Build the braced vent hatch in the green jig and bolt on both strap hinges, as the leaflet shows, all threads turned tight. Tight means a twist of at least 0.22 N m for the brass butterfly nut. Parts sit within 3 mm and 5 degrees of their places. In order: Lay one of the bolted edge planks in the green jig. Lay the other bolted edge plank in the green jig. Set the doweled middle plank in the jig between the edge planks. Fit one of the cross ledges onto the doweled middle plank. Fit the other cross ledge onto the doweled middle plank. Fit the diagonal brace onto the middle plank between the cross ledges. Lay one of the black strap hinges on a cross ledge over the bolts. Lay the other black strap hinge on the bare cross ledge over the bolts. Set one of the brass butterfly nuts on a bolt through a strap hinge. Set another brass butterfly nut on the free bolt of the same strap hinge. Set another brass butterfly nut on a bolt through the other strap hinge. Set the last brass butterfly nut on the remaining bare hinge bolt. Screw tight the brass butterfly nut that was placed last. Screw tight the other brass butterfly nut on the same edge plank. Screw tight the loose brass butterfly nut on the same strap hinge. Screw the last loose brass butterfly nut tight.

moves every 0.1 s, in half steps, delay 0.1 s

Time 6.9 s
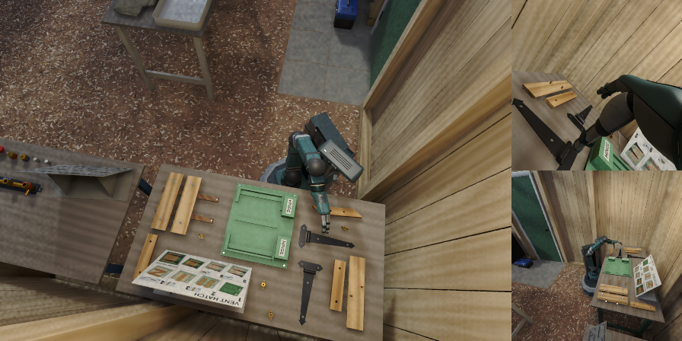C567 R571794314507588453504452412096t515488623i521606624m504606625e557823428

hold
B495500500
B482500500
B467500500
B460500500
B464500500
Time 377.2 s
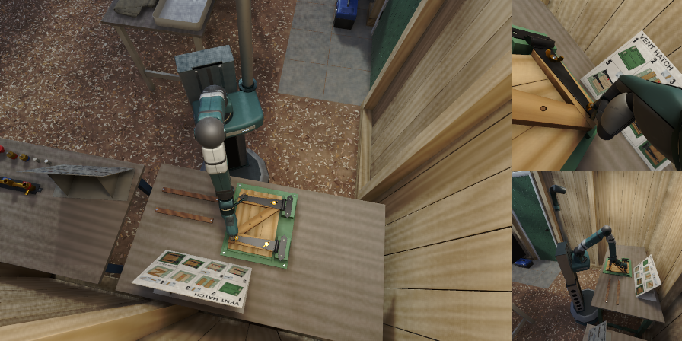C567 R475821306502598483510482402000t521544580i517550625m506544575e465688362

R512500497
hold
hold
R511500498
hold
hold
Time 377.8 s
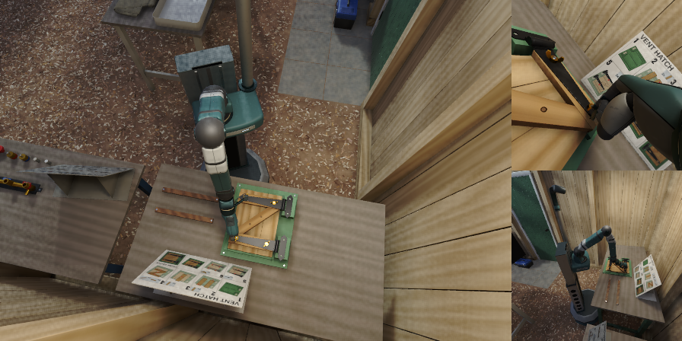C567 R475821306503598483510482402000t521544580i517550625m506544575e465688362

hold
R514500498
R517500497500496500500
R518500499i499503500
R520500497i499503500
R521500498i499503500
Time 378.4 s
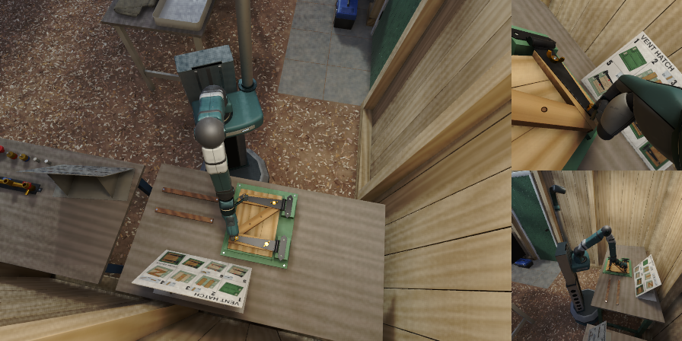C567 R475821306502598483510483402000t521544580i517550625m506544575e466688362

R522500497499496502500i499504500
hold
hold
hold
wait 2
R518500493500500500500
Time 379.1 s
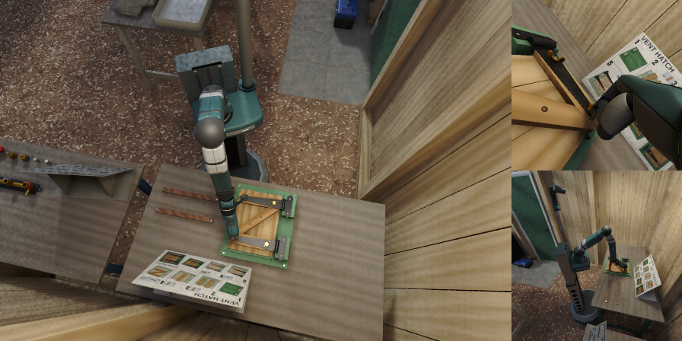C567 R475821306502598483511482402000t521544580i517550625m506544575e466688362

R513500489i499504501
R508500489500500500500i499505501
R506498489
R503484490498502499500i499507501
R496468489i499508502
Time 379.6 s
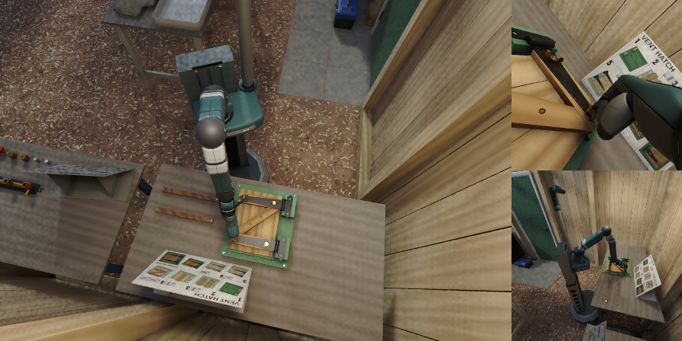C567 R475821304502599483511483402000t521544580i517546624m506544575e465688362

R473462490500506500500i499509502
R443468490500512500500i500502501
R414474489500518500500i500499500
R397480488500522500500i500498499
R389484492500524500500
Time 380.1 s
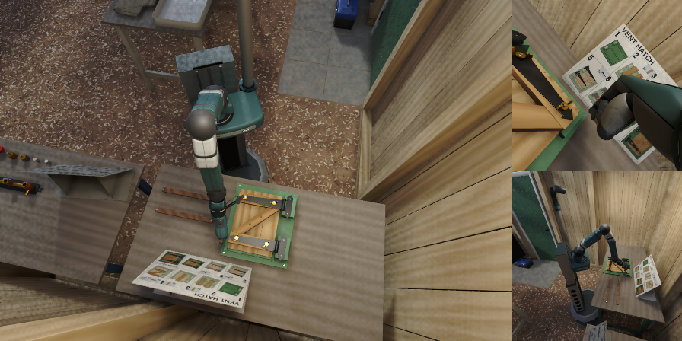C567 R461812301500598482499482402000t521544580i517550625m506544575e459682366

R385486497500524500500
R389486502500524500500i500502501
R400488508500520500500i500502501
R413490510500518503500
R424492511500514503500
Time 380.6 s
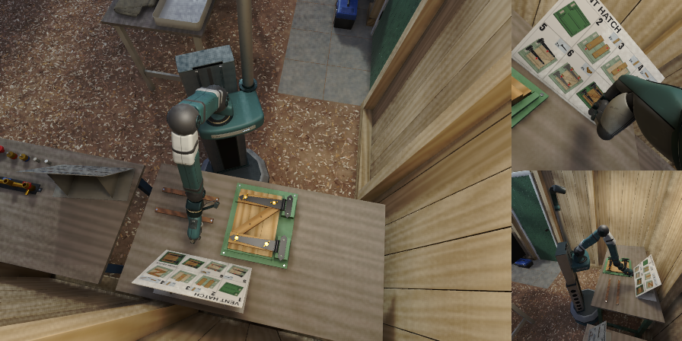C567 R431808301496598483477483404000t521544580i518547624m506544575e443680370

R437494511500512500500
R450494510500510500500
R461494509500508500500
R471496506500506500500
R483498503
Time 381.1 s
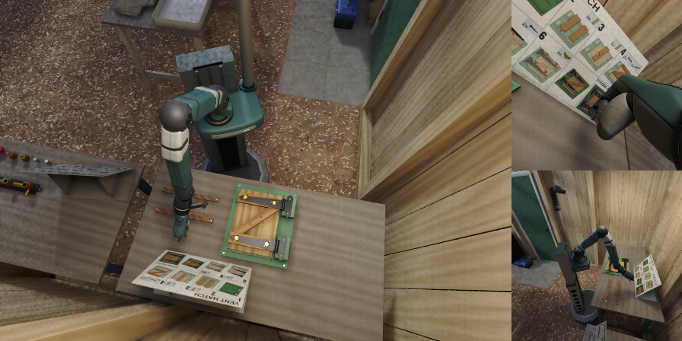C567 R419807303495598484469483407000t521544580i518548625m506544575e439679372

hold
R499500502
hold
hold
hold
hold
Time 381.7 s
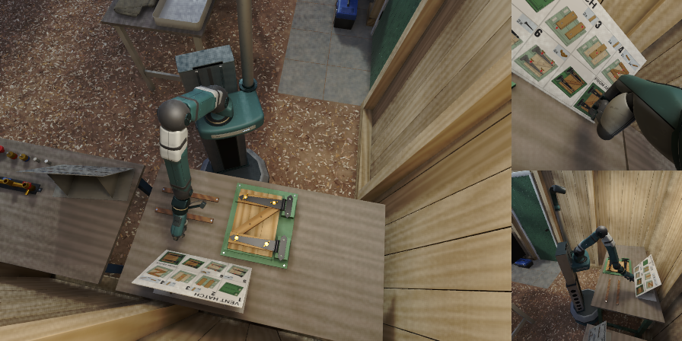C567 R418807303494598484468483407000t521544580i518548625m506544575e438679373

R497500500
hold
R500500500500500500500
R500500500
hold
B498500502
B493500509
B487500519
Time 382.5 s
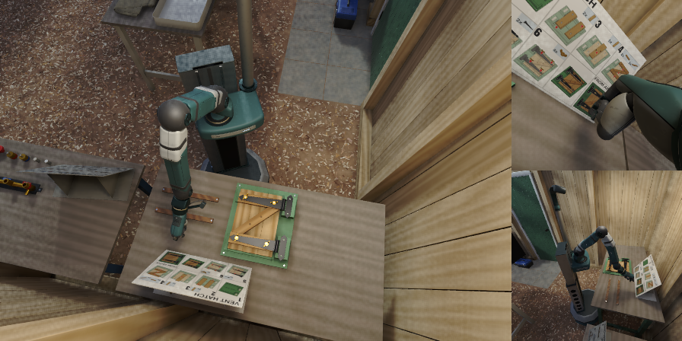C567 R418807303494599484468483407000t521544580i518548625m506544575e438679374

B479499529
R502498501 B472499539
B466499547
B460498555
R502500501 B455497563
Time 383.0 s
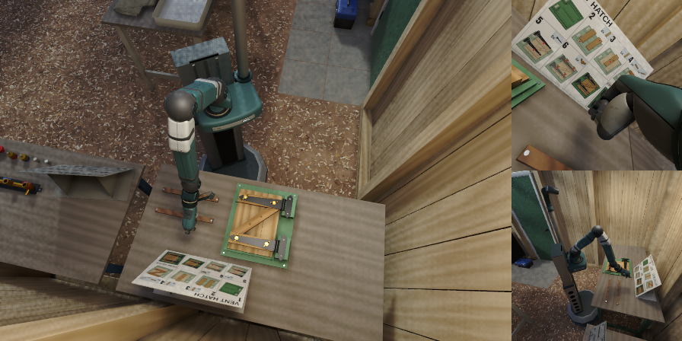C567 R434807313497599483481483403000t521544580i518548625m506544575e444679387

B451497567
B448497570
B445496575
R500500500 B443496579
B442496579
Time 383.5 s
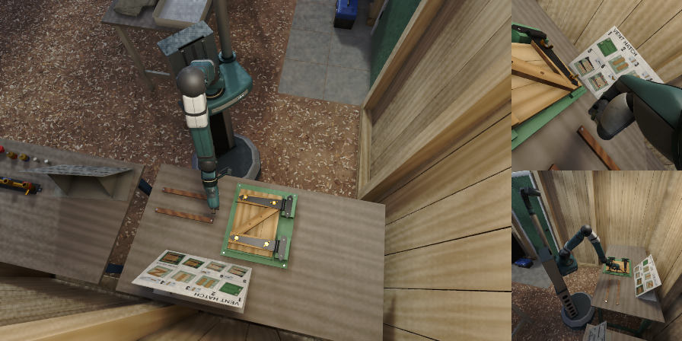C567 R458807336501599483505483402000t521544580i518548625m506544575e450679408

B442496578
B443496578
B445496575
B448496571
B452496565
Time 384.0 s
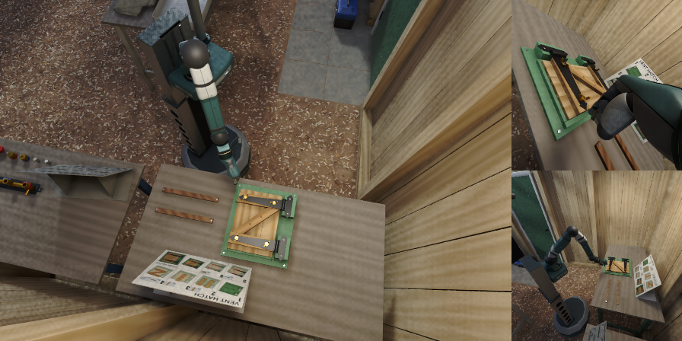C567 R479807374507598484537483409000t521544580i518548625m506544575e448679442

B457497558
B462497550
B467498543
R501500498 B474498534
B481499525
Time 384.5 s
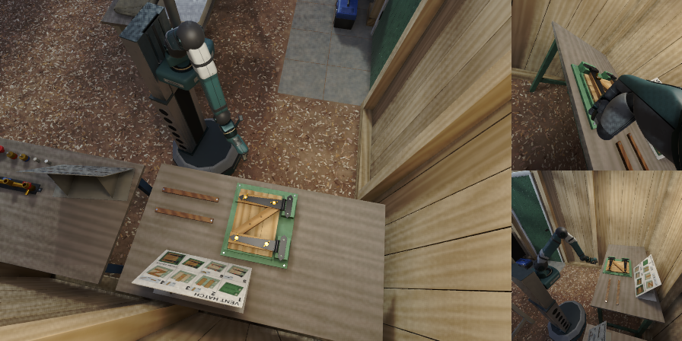C567 R486807401510598486555483418000t521544580i518548625m506544575e442679460

R501502498 B488499516
R500502497 B495499507
hold
hold
hold
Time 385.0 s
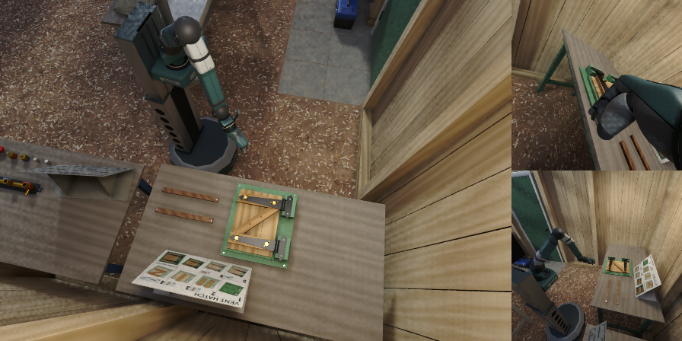C567 R486807406510598486558483420000t521544580i518548625m506544575e440679462

hold
hold
hold
hold
hold
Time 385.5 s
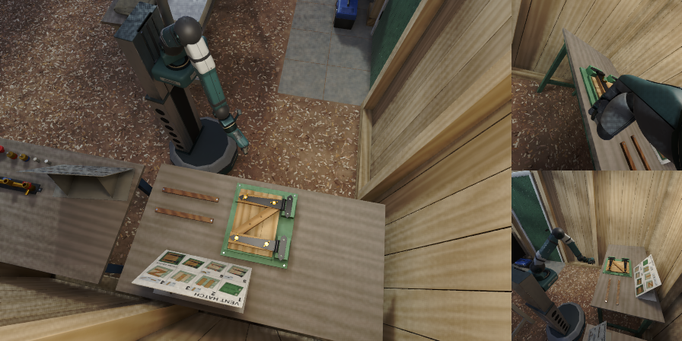C567 R486807406510599486558483420000t521544580i518548625m506544575e441679462

R500502483500502500500 B500500500
R503502462500504500500
R504504441500506500500
R504506424500508500500
R498508404500510500500
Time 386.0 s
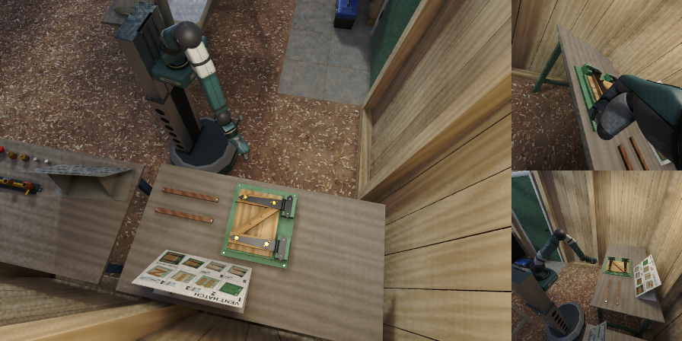C567 R487808394509599486554483418000t521544580i518548625m506544575e441683458

R495508392500512500500
R492508390498512499500
R488508394498510499500
R486508408499508502500
R485506419497508500500
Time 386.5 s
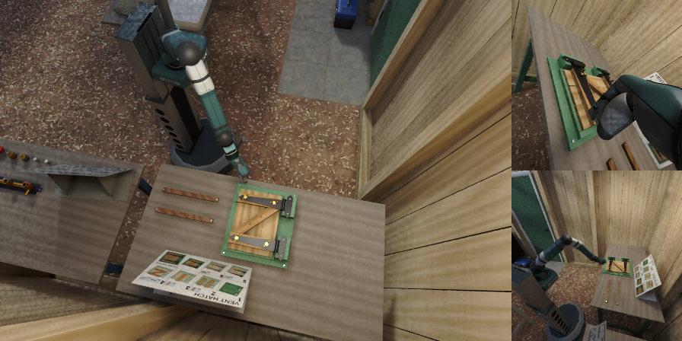C567 R486810366508599485546483413000t521544580i518548625m506544575e439696447

R485508437498506499500
R488510452498506499500
R492512467
R496516482
R496510492
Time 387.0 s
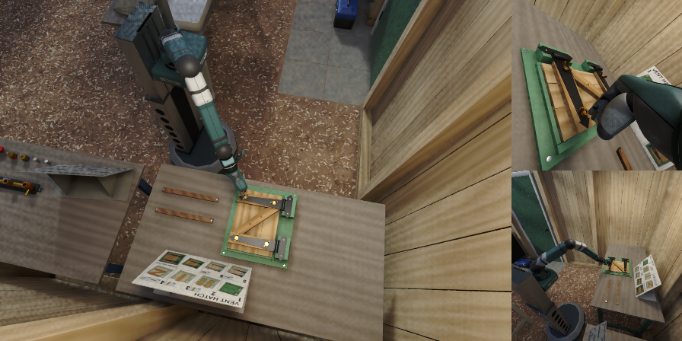C567 R484813354508598484542483411000t521544580i518548625m506544575e438703443

R497504498500500500500
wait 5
R502498501
hold
hold
hold
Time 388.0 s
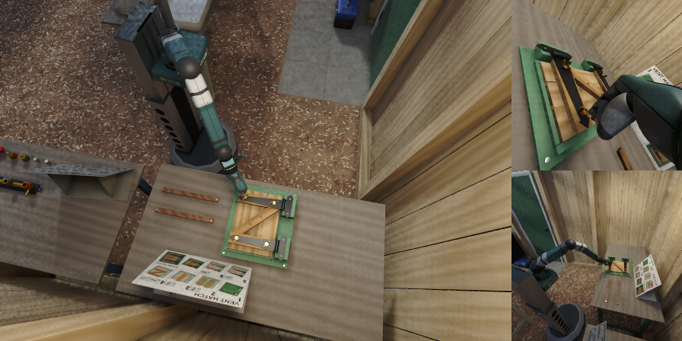C567 R484814354507598484542483411000t521544580i518548625m506544575e438704442

R500510500
R500520500
R500524500
R502524501
R510516503500498500500
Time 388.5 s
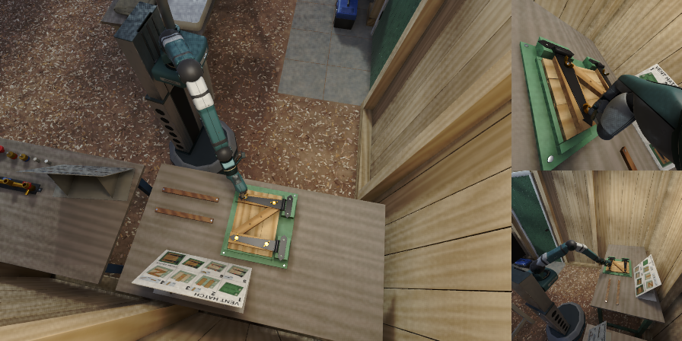C567 R484819354507598484542483411000t521544580i518548625m506544575e438708441

R522506504500496500500
R532502497500496500500
R538500486500496500500
R525500469i499503501
R501502458500502500500
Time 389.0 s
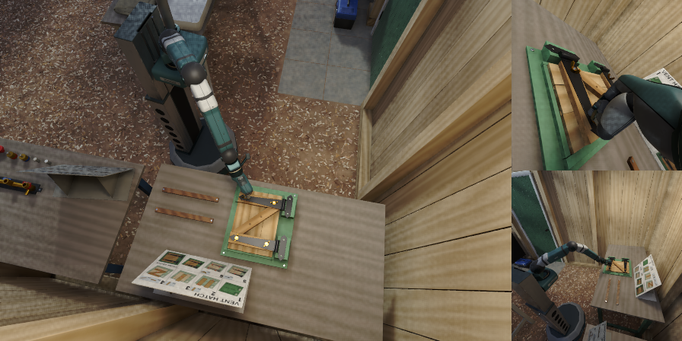C567 R491820351508599485545483412000t521544580i518545624m506544575e441713440

R476500465498506499500i499504501
R457500481498508499500i499504501
R452500504500506500500
R458500524500504500500i499504501
R477500538i499504501
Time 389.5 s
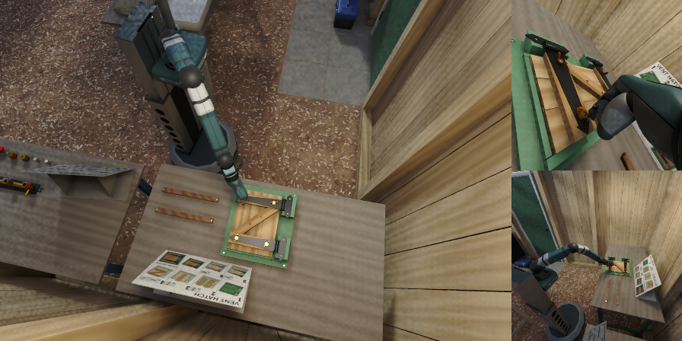C567 R482820348507598484540482410000t521544580i517549625m506544575e437712439

R502500544500496500500
R529502534502494501500
R547500517502492501500
R548502493500494500500
R542500474500496500500i499503501
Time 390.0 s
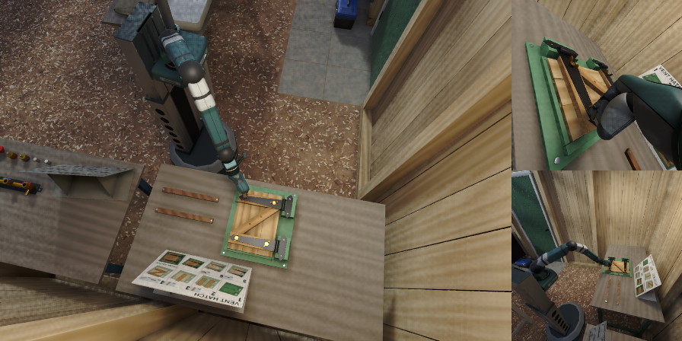C567 R489820354508598484544483412000t521544580i517547624m506544575e440710441

R517500460500500500500
R491500458500504500500
R467500471500506500500
R454500488498508499500
R456500512
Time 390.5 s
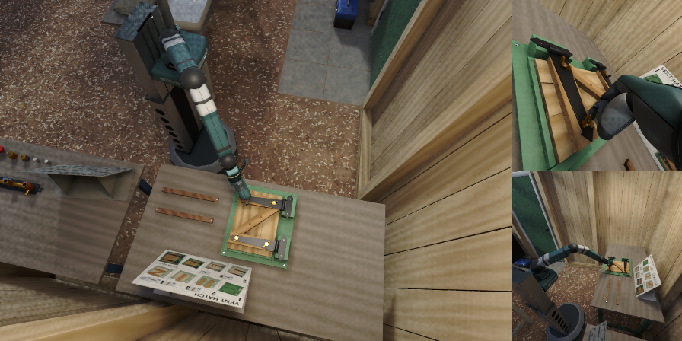C567 R486820346507598484541483411000t521544580i517550625m506544575e439715438

R465500531500502500500
R489500539
R513500539500496500500
R537500527500492500500
R550500510502492501500i501496499
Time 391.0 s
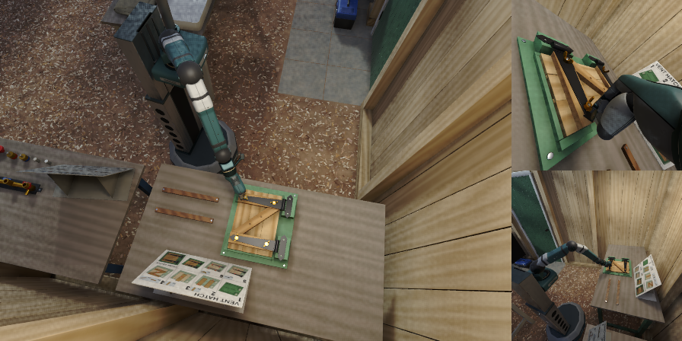C567 R484820354508598484542482411000t521544580i517551625m506544575e439709440

R552502486502494501500i501496499
R537500467
R505500459498502499500
R480500463498506499500
R461500479500506500500i499503501
